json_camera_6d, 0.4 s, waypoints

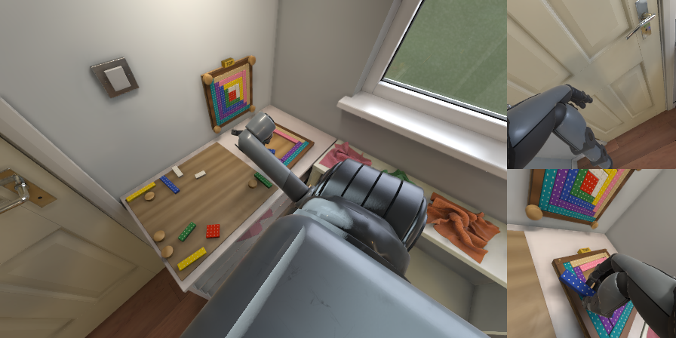R 26 -89 797, -1 64 77, 18 -76 63, 17, tips 17 31 123, 25 65 124, 6 64 124, -13 42 56. L -644 374 216, 0 63 78, 77 50 -40, 96, tips 17 13 122, 29 -106 123, 6 -107 125, -18 -107 121. Base. Head -50 51. Camera 640, 0 -63 -78
{"right": {"position": [0.026, -0.089, 0.797], "rotation": [-0.983, -0.145, 0.114, 0.184, -0.756, 0.628], "gripper": 0.017, "thumb": [0.017, 0.031, 0.123], "index": [0.025, 0.065, 0.124], "middle": [0.006, 0.064, 0.124], "ring": [-0.013, 0.042, 0.056]}, "left": {"position": [-0.644, 0.374, 0.216], "rotation": [0.639, -0.597, 0.485, 0.769, 0.496, -0.403], "gripper": 0.096, "thumb": [0.017, 0.013, 0.122], "index": [0.029, -0.106, 0.123], "middle": [0.006, -0.107, 0.125], "ring": [-0.018, -0.107, 0.121]}, "base": [0.000, 0.000, 0.000], "head": [-0.878, 0.888]}

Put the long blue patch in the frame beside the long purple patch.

{"right": {"position": [0.069, -0.115, 0.824], "rotation": [-0.874, -0.376, 0.308, 0.486, -0.670, 0.561], "gripper": 0.003, "thumb": [0.017, 0.041, 0.121], "index": [0.025, 0.060, 0.123], "middle": [0.006, 0.059, 0.123], "ring": [-0.013, 0.042, 0.057]}, "left": {"position": [-0.644, 0.375, 0.216], "rotation": [0.639, -0.597, 0.485, 0.769, 0.496, -0.404], "gripper": 0.096, "thumb": [0.017, 0.013, 0.122], "index": [0.029, -0.106, 0.124], "middle": [0.006, -0.107, 0.125], "ring": [-0.018, -0.107, 0.121]}, "base": [0.000, 0.000, 0.000], "head": [-0.876, 0.888]}
